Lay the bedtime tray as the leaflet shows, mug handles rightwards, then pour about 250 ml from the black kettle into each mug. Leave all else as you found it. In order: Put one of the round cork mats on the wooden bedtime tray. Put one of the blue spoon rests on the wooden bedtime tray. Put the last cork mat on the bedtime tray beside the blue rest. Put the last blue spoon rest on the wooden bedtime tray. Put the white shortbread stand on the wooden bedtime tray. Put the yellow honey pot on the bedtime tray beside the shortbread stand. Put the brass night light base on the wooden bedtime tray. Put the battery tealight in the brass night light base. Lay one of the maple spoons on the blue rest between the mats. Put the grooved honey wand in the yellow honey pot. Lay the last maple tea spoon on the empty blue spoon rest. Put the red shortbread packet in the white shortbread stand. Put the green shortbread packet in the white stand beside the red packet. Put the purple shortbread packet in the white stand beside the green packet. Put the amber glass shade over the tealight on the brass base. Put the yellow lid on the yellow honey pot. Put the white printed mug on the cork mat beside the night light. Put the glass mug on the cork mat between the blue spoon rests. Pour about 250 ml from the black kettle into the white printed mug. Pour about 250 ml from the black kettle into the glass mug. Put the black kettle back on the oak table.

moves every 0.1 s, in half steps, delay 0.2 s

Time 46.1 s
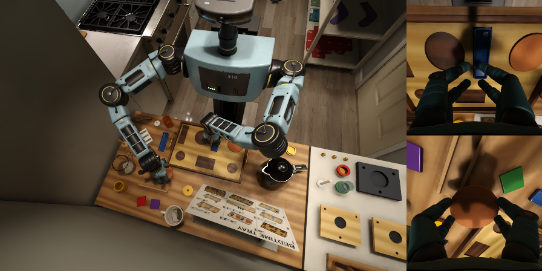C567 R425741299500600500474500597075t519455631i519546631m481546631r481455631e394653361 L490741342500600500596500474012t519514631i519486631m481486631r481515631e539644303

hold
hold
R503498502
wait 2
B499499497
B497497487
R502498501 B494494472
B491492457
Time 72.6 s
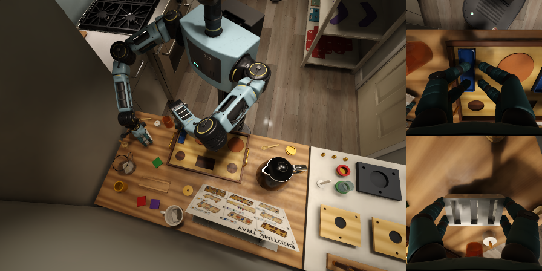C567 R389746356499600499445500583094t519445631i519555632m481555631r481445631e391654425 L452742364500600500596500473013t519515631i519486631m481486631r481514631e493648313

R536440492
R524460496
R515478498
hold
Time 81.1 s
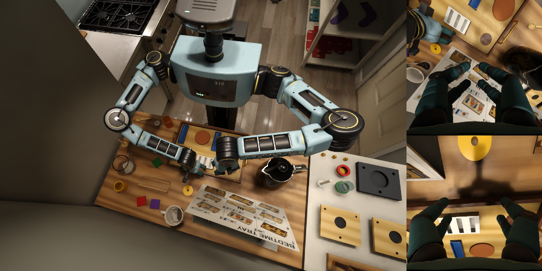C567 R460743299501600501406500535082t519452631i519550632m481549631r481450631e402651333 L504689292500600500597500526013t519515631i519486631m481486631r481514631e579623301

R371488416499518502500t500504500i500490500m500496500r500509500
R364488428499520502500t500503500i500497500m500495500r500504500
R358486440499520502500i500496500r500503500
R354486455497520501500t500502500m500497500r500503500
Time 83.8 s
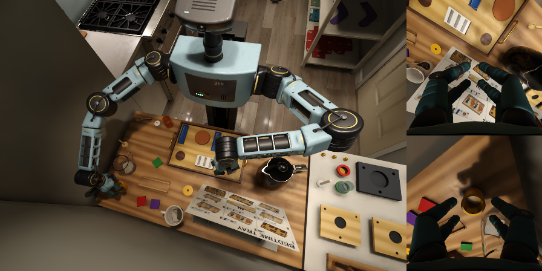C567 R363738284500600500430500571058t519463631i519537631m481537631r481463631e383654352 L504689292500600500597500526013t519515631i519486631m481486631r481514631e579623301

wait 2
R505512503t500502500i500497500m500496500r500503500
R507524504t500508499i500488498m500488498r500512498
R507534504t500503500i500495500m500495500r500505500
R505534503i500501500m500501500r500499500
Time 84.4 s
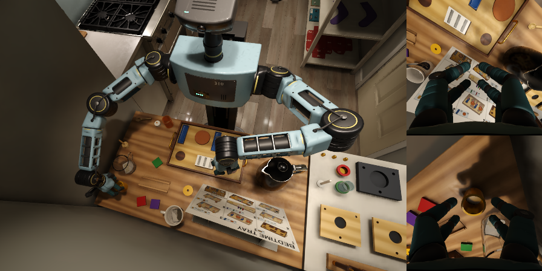C567 R363739284500600500429500571056t519464631i519536631m481535631r481465631e383654352 L504689292500600500597500526013t519515631i519486631m481486631r481514631e579623301

R503532502i500504501
R503528502t500505500i500495500m500495500r500505500
R502520504t500510500i500495500m500495500r500505500
Rt500505500i500495500
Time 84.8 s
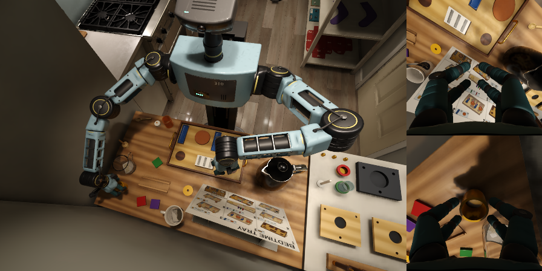C567 R363745284500600500429500571050t519467631i519533631m481533631r481467631e384657351 L504689292500600500597500526013t519515631i519486631m481486631r481514631e579623301

R503504502t499500500i500495500m500495500r500505500
Rt500498500i500499500m500500501r500505500
Rt500504499i500496499m500496499r500504499
Rt500511497i500486496m500486496r500513496
Rt500516496i500476493m500477493r500522493
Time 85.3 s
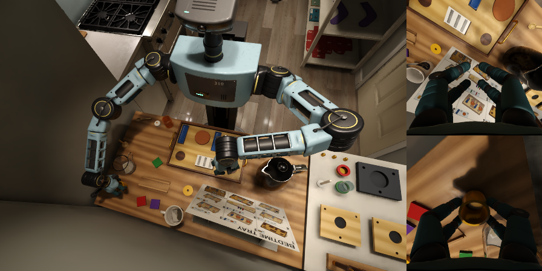C567 R363747284500600500430500571041t519471631i519529631m481529631r481473631e385659350 L504689292500600500597500526013t519515631i519486631m481486631r481514631e579623301

Rt500512497i500481495m500482495r500517495
Ri500483495
Rm500484495
R503488502
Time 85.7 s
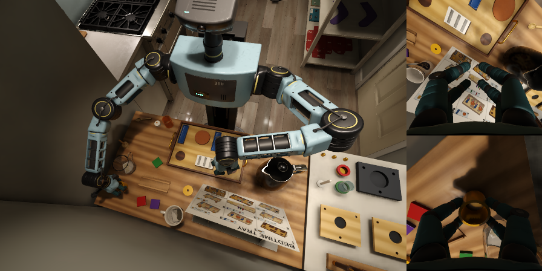C567 R363747284500600500429500571036t519474630i519527631m481526631r481474631e385659350 L504689292500600500597500526013t519515631i519486631m481486631r481514631e579623301

R506468501
R525450494
R555442487
R581440479i500482495m500482495r500518495
R595444476t499513497i500479494m500480494r500520494e503462492
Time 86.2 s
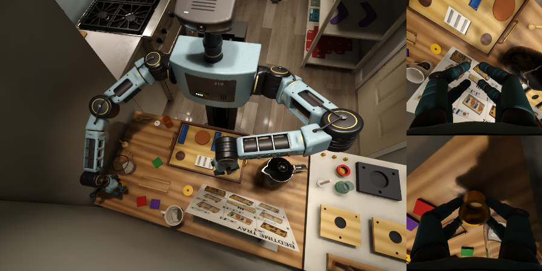C567 R367741283500600500429500571036t519474630i519527631m481526631r481474631e383655351 L504689292500600500597500526013t519515631i519486631m481486631r481514631e579623301

R589452478t499515496i500477493m500478493r500522493e508468484
R573464481t500516496i500476492m500476492r500523492
R550476488
hold
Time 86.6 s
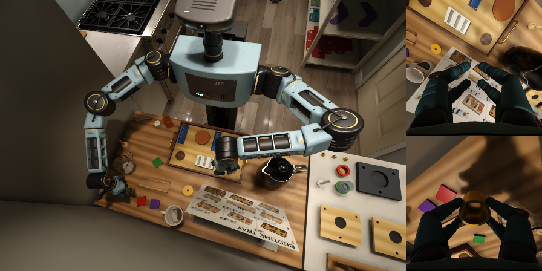C567 R379734279500600500429500571036t519474630i519527631m481526631r481475631e383650351 L504689292500600500597500526013t519515631i519486631m481486631r481514631e579623301

hold
hold
hold
B499500501
B493503505
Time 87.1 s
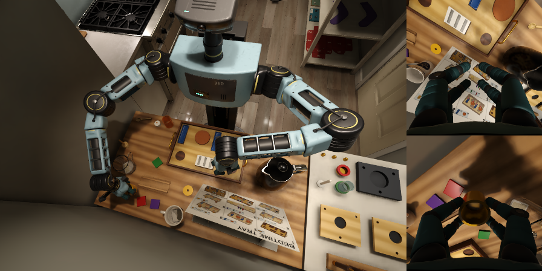C567 R384732278500600500430500571036t519475631i519527631m481526631r481475631e384649350 L504689292500600500597500526013t519515631i519486631m481486631r481514631e579623301

B481507514
B467511525
B455515534
B447518540
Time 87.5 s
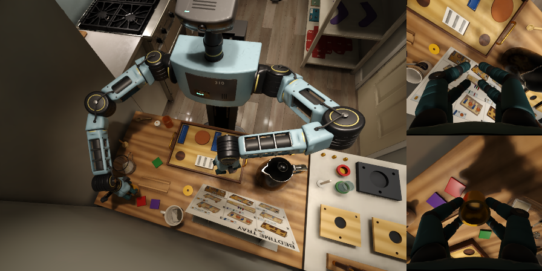C567 R389733278501600501428500569036t519475631i519527631m481526631r481475631e390648352 L509689295501600501596499529013t519515631i519486631m481486631r481514631e588623311

B443519543
B443519544
B446517542
B453515536
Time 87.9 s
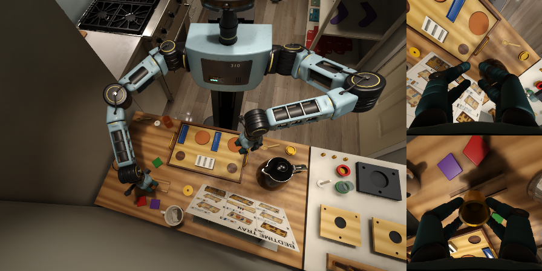C567 R418732288500600500420500560036t519475631i519527631m481526631r481475631e409649359 L535688320500600500592500540013t519515631i519486631m481486631r481514631e610623343

B463512528
B476509519
B489504509
hold
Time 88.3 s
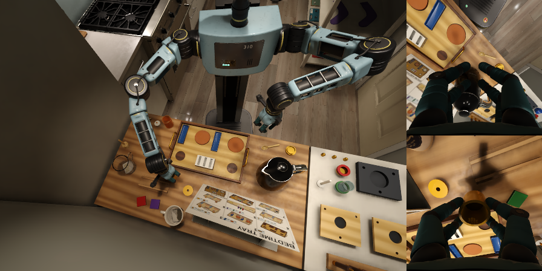C567 R438732296500600500415500552036t519475631i519527631m481526631r481475631e421649365 L551688339500600500588500548013t519515631i519486631m481486631r481514631e622623364

hold
hold
hold
hold
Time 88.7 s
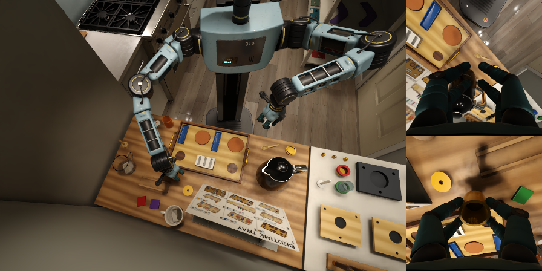C567 R440733296500600500414500551036t519475631i519527631m481526631r481475631e423649366 L553689340500600500587500550013t519515631i519486631m481486631r481514631e624623369

Rt499515495i501475491m501477492r501523492 L503498507
hold
hold
hold
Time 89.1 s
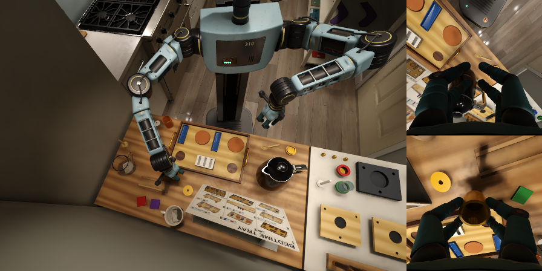C567 R440732297500600500414500551036t519475630i519527631m481526631r481475631e422649366 L553689341500600500587500550013t519515631i519486631m481486631r481514631e624623369

hold
hold
R504498524500506500500 L516516501500492500500t500505500i500495500m500495500r500505500
R506502548500512500500 L535538493500484500500t500517500i500483500m500483500r500517500
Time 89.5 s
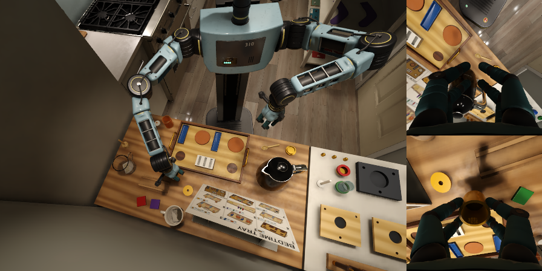C567 R440732297500600500414500551036t519475630i519527631m481526631r481475631e422649366 L553689341500600500587500550013t519515631i519486631m481486631r481514631e624623369

R507504580500520500500i501475491m501477492r501523492 L558568486500472500500t500519500i500480500m500480500r500520500
R510506605500528500500i501475491m501477492r501523492 L575590481500462500500
R511506620500530500500i501475491m501477492r501523492 L590606480498454499500
R512508618500530500500i501475491m501477492r501523492 L596614477498450499500e543548529
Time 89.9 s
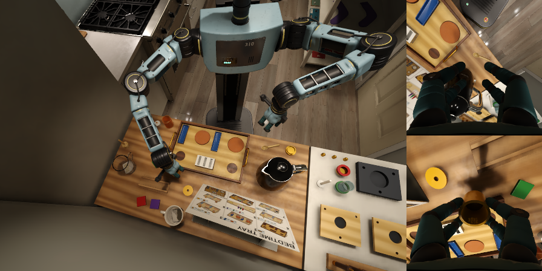C567 R441733303500600500417500555036t519475630i519527631m481526631r481475631e418647370 L557694340500600500583500556039t519528631i519474632m481474631r481527632e627625370

R510514598500524500500i501475491m501477492r501523492 L599618477498450499500r500501500e540546530
R509522574501518498500i501475491m501477492r501523492 L600620475498450499500
R505530545i501475491m501477492r501523492 L603620474498450499500
R503534525503506499500i501475491m501477492r501523492 L602620476498450499500
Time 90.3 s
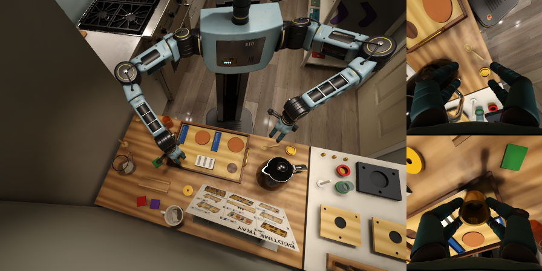C567 R442734321500600499427500568036t519475630i519527631m481526631r481475631e408646382 L572712336500600500565500576053t519534631i519465631m481466631r481535631e634634374

R502524513i501475491m501477492r501523492 L597614476498452499500e521554520
Ri501475491m501477492r501523492e504500493 L588604479498456499500e512552515
Ri501475491m501477492r501523492 L566586484498468499500
Ri501475491m501477492r501523492 L543566491498480499500
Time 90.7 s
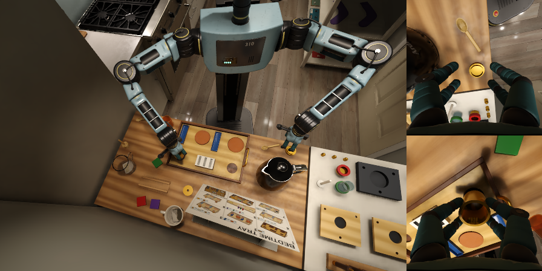C567 R443739326500600500430500572036t519475630i519527631m481526631r481475631e407648384 L588732331500600501541499591053t519534631i519465631m481465631r481535631e638642378

Ri501475491m501477492r501523492 L523540498498490499500
Ri501475491m501477492r501523492
Ri501475491m501477492r501523492
Ri501475491m501477492r501523492
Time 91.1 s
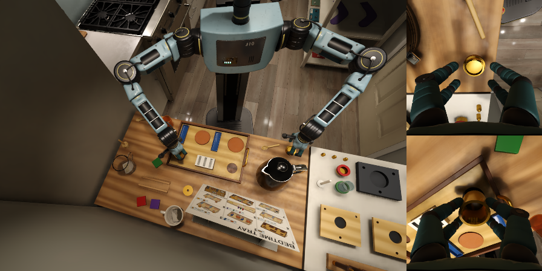C567 R443740327500600500430500572036t519475630i519527631m481526631r481475631e407647383 L597744329500600501527499596053t519534631i519465631m481465631r481535631e639648379

Ri501475491m501477492r501523492
Ri501475491m501477492r501523492
Ri501475491m502477492r502523492 L500500500
Ri502475491m502477492r502523492
R500500500i502475491m502477492r502523492
Ri502475491m502477492r502523492
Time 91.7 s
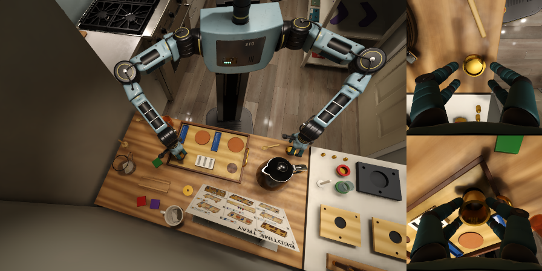C567 R443740327500600500430500572036t519475630i519527631m481526631r481475631e407647383 L597745329500600500527500596053t519534631i519465631m481465631r481535631e639648379

Ri502475491m502477492r502523492
R499498502i502475491m502477492r502523492
Ri502475491m502477492r502523492
Ri502475491m502477492r502523492
Ri502475491m502477492r502523492
R501502503i502475491m502477492r502523492 L501508503t500498500i500503500m500502500r500497500
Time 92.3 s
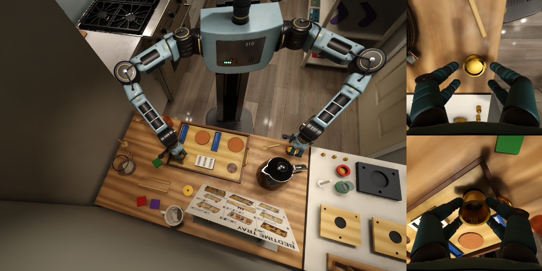C567 R443740326500600500430500572036t519475630i519527631m481526631r481475631e407647383 L597745329500600500527500596053t519534631i519465631m481465631r481535631e638648379

R502512501500498500500i502475491m502477492r502523492 L502522504499498502500t500493499i500511498m500511498r500489498
R502518501i502475491m502477492r502523492 L502534504t500498500i500503500m500503500r500497500
R502520501i502475491m502477492r502523492 L501538503t500492499i500512498m500512498r500488498
R500518500i502475491m502477492r502523492 L501532503498500499500t500496501i500503501m500503501r500497501
R502516501i502475491m502477492r502523492 L501520503t500489501i500509501m500510501r500491501
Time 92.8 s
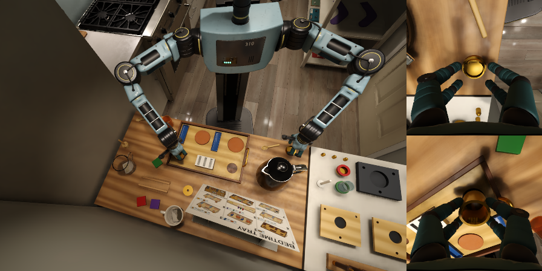C567 R443742326500600500430500571036t519475630i519527631m481526631r481475631e408648382 L597749329500600500526500597043t519530630i519471631m481471630r481529631e638650378

R501512503i502475491m502477492r502523492 L501510503t500496500i500507499m500506500r500494499
Ri502475491m502477492r502523492 Lt500497500i500504500m500503500r500496500
Ri502475491m502477492r502523492 Lt500496498i500507498m500506498r500494498
Ri502475491m502477492r502523492 Lt500489497i500515495m500515495r500485495
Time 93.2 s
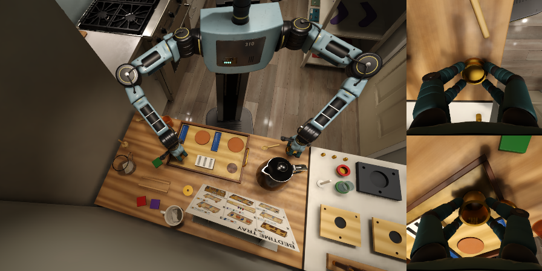C567 R443745326500600500430500571036t519475630i519527631m481526631r481475631e408649381 L597752329500600499526501596030t519523631i519478631m481478631r481522631e637651377

Ri502475491m502477492r502523492 Lt500483494i500524491m500523491r500476491
Ri502475491m502477492r502523492 Li500524490m500523491r500476490
Ri502475491m502477492r502523492 Lr500476490
Ri502475491m502477492r502523492
Rt499512497i501481494m502482495r502517495
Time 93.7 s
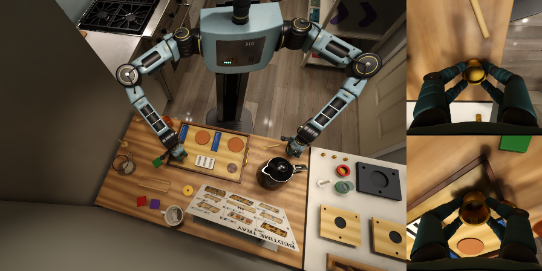C567 R443745326500600500430500571036t519474630i519527631m481526631r481475631e408649381 L597752329500600499526501596024t520520630i519480631m481480630r481520630e637651377

Rt500504499i501493499m501494499r501506499
Rt500499500i500501500m500501500r500499500
R499496502t500497500i500503500m500503500r500497500
R499492502t500496500i500504500m500504500r500496500 L500496500
R501476503 L496478500
R499456506 L488454497
R486438522t500498500m500502500r500497500 L460432492t499491497i500517493m500517493r500482493
R470430545500502500500t500499501i500499500m500499500r500501500 L430416485t499493498i500514495m500513495r500485495
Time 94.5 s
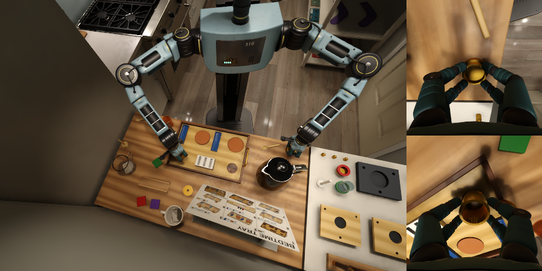C567 R443744326500600500430500571044t519470630i519531631m481530631r481471631e408649382 L597751329500600499526501596017t519517629i519484629m481484629r481517629e637651377

R448440576500512500500t500504500i500493499m500493499r500507499 L398408486t499496499i500510497m500509497r500489496e467466458
R429460600500526500500t500503500i500497500m500497500r500503500 L378412500t499494498i500511496m500510496r500487495
R419478617500536500500t500506499i500491499m500492499r500508499 L368430524i500512495m500511496r500486495
R414492623500542500500t499500500i500501500m500501500r500499500 L363450547t499493498i500513495m500512495r500486494
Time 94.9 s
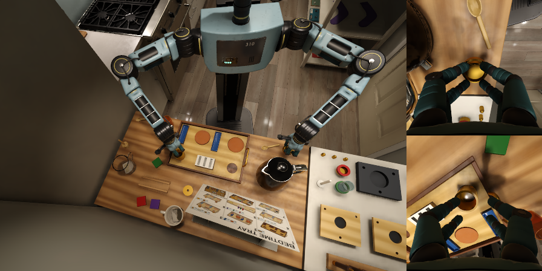C567 R439734332500600500431500572044t519469631i519530631m481530631r481471631e403646392 L588739327500600499526501596017t520517629i519484629m481484629r481517630e635647375

R415498626503544499500r500498501 L362472560m500511496r500486495
R414500628503546499500m500503501e503526662 L362486560t499494498i500512495r500487495e422496440
R414504628502548501500e519524660 L361494527e400502434
R416512624502548501500r500499500e532522649 L364498484t499495498i500510496m500509496r500489495e382508439
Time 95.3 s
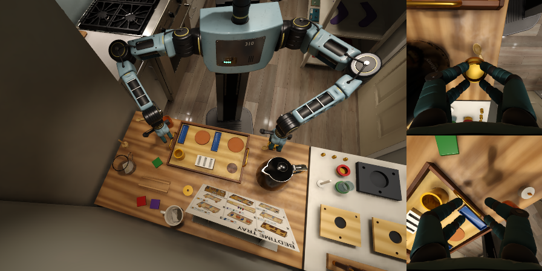C567 R423731353500600499451501587039t518472631i519527631m481527631r481473631e397649424 L563729333501600499526501596017t520517629i519484630m481484629r481517630e623643364

R422530614502536501500e536512621 L376498435m500509497r500489496
R435544598e532506588 L389500401t499496499i500509497m500508497
R453550572 L399506381
R473546544 L403514379
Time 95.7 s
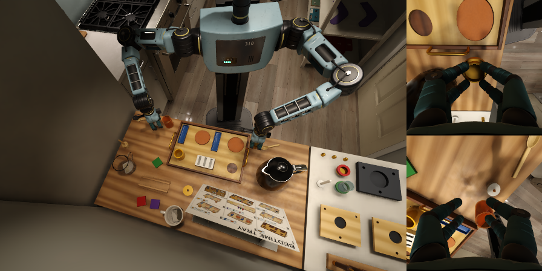C567 R409734372500600499473501596040t518472631i519528631m481528631r481472631e402652446 L541729330501600500526500596017t520517629i519484630m481484629r481517630e604645354

R488532523 L403530398
L406548423i500508497m500507497r500491497
L425556454t499497499
L448556475i500507497m500506498r500492497
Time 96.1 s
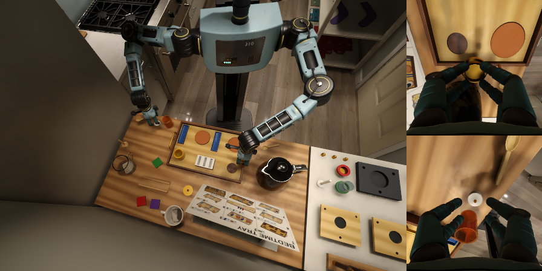C567 R404741379500600500474500597040t518472631i519528631m481528631r481472631e403652448 L526731313501600501526499597017t520517630i519484630m481484629r481517630e587651351

L472550488
L490544494
L500530496
hold
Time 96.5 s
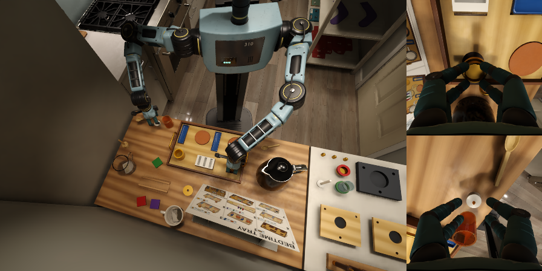C567 R404741380500600500474500597040t518472631i519528631m481528631r481472631e403652448 L515741306500600500526500597017t519517630i519484629m481484629r481517630e569661354

hold
R501498503
hold
hold
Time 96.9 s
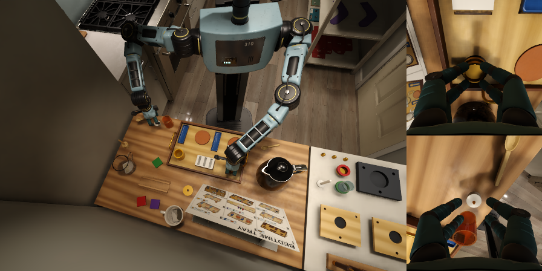C567 R404741380500600500474500597040t518472631i519528631m481528631r481472631e403652448 L515745306500600499526500596017t519517630i519484629m481484629r481517630e568662355

hold
hold
R503498502 L505498503
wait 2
L503498502
hold
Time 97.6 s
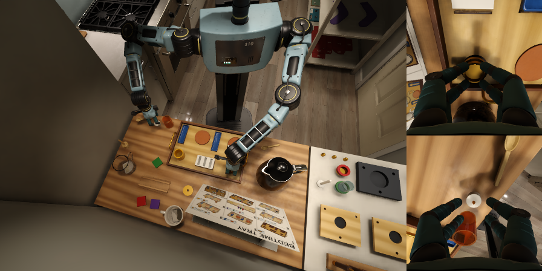C567 R404741380500600500474500597040t518472631i519528631m481528631r481472631e403652448 L515745306500600499526501596017t519517630i519484629m481484629r481517630e569662354

hold
R502516501t500504501i500496501m500495500r500505500 L505508503
R503532502 L508518503502500501500
R503544502t500505500i500496500e484490462 L508522503
R503544502500500500500i500495499m500495499r500505499e481480455 L505522503
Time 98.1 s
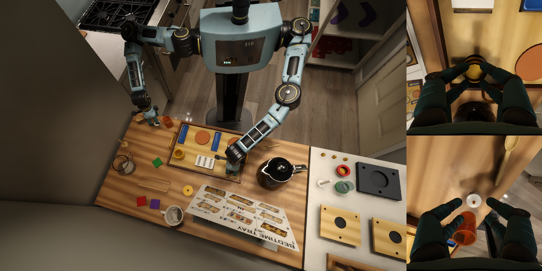C567 R404742380500600500474500597039t518472631i519528631m481528631r481473631e403652448 L515745306500600499526501596017t519517630i519484629m481484629r481517630e569662354

R502542501i500498500m500499500r500501500e481480451 L502518504
R503538502t500506500i500494500m500494500r500506500e485486453 L503520502
R503526499t500505500i500496500m500497500r500503500e488490462
R504516500t500504499i500494498m500493498r500507498e492492474 Lt499496499i500509497m500508497r500490497
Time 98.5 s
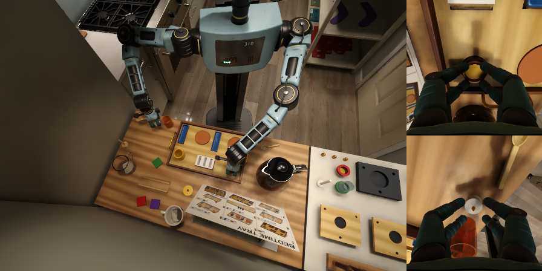C567 R404750380500600500475500597029t518477631i519523631m481522631r481478631e400649440 L516749306500600500526500596018t519517630i519484629m481484629r481517630e567665356

Rt500504500i500496500m500496500r500504500e495492485 Lt499495498i500510496m500509496r500489496
Rt500504500i500496500m500496500r500504500
Rt500499501i500502501m500501501r500498501
Rt500502499i500495498m500494498r500505498 Lr500488496
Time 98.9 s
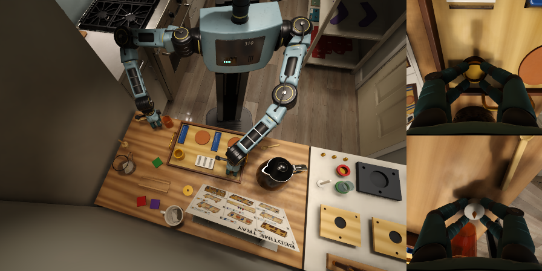C567 R405753380500600500475500597019t518482631i519518630m481517630r481483630e399647437 L516749306500600500526500596018t519517629i519484629m481484629r481517629e566665356

Rt500506497i500489496m500488495r500510496
Ri500490496m500489496
Rm500491497
Ri500492497
Lt499496499i500509498m500508498r500490497
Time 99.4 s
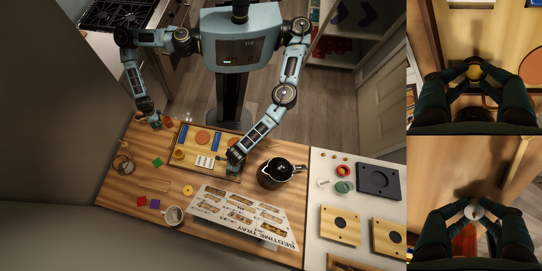C567 R405753380500600500475500597015t518484630i519516630m481515630r481485630e399647436 L516749306500600500526500596018t519517629i519483629m481484629r481517629e566665356

Lt499502500i500501500m500499500r500498499
L503506502t499508502i500492502m500491502r500507502
Lt499511502i500489502m500488502r500511502
R502484501 L505492503t500511502i500487502m500487502r500512502
R501462503 L509470505t500508501i500489501r500510501
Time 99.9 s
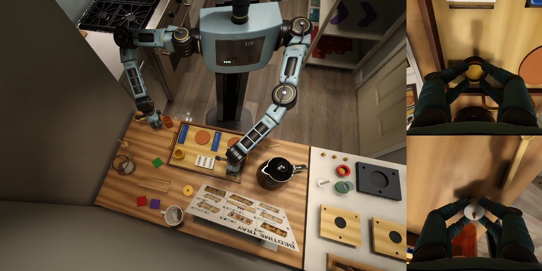C567 R405753380500600500475500597015t518484630i519516630m481515630r481485630e399647436 L516749306500600500526500596024t519521630i519482629m481481630r481519630e566665356

R503428502 L525444513t500502500i500495500m500497500r500504500
R507396500e518490558 L550424529t500499500i500499500r500501500
R531386484500496500500t500506498i500491497m500490496r500510496e514496542 L576420552500496500500t500489500i500511500m500510500r500489500
R567400459500488500500i500489496m500488495r500512495 L592428576500488500500t500496499i500506499m500505499r500494499
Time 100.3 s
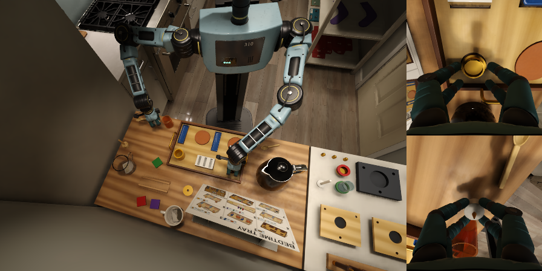C567 R405744379500600500475500597015t518484630i519516630m481515630r481485630e401645443 L519743307500600500526500596043t519529631i519470631m481471631r481529631e575660353

R600430437500480500500t500508497i500488495m500487494r500513494 L599446599502476501500t500496500i500503500m500503500r500496500
R622462420500474500500m500487495r500513495 L600468611503464499500t500495500i500505500m500505500r500495500
R631484414500472500500 L611486602503456499500t500495500i500504500m500504500
R636494413501472498500 L629496573503452499500i500504500m500504500
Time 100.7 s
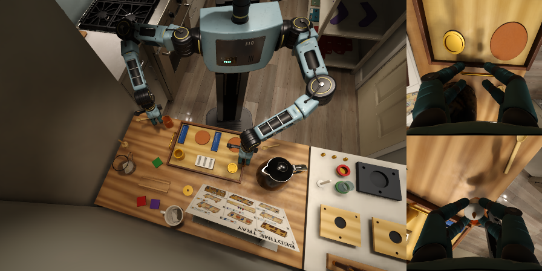C567 R416731373500600500468500595014t518485630i519515630m481515630r481485630e401646443 L532734319499600499519501598031t519524631i519476631m481477631r481523631e593651352

R636496413500472500500 L642508543503454499500t500497499i500504499m500504499r500496499e619484550
R639498412500472500500 L650524527503460499500t500493498i500510497m500509497r500490497e611492557
R639498412498472499500 L641544526503472499500t500498500i500502500m500502500r500497500
R639498412498472499500e543506331 L623562534503484499500t500502501i500499501m500498501r500502501
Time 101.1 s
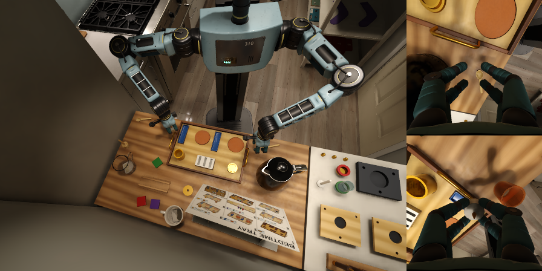C567 R440730356499600501451499587014t518485630i519515630m481515630r481485630e397648413 L555734331499600499491501600018t519517630i519483630m481483630r481516630e618646360

R639498412498472499500e562502336 L594568535m500496502
R637498411498472499500e577502345 L562564529
R637498411498472499500e594508356 L535548519
R637498411499472497500e603508371
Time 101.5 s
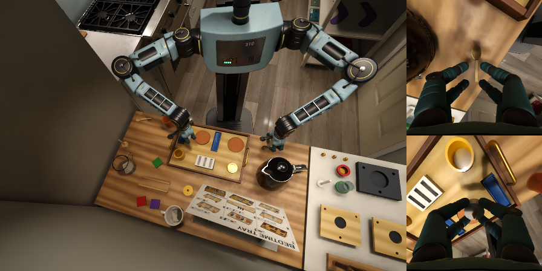C567 R463730341499600501438499579014t518485630i519515630m481515630r481485630e406650385 L572744335499600500484500599020t519518631i519482631m481482631r481518631e629648368

R636498413499472497500
R636498413497472498500
R636498413497472498500 L501500503
R637498411497472498500
